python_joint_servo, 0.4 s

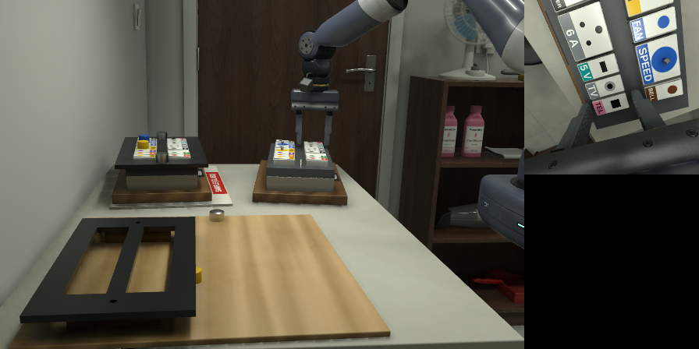R joints 53 55 62 0 63 -134, 402 -451 89, 0 0 -100, 99 -15 0, 56. Torso joints 504. Base. Camera 664 823 308, -11 -97 -23, -99 10 2
arm.servo_j([0.924, 0.957, 1.090, 0.003, 1.095, -2.343])
arm.gripper.move(0.056)
torso.move(0.504)
base.move(0.000, 0.000, 0.000)

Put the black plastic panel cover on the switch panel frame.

arm.servo_j([0.922, 0.926, 1.083, 0.003, 1.136, -2.341])
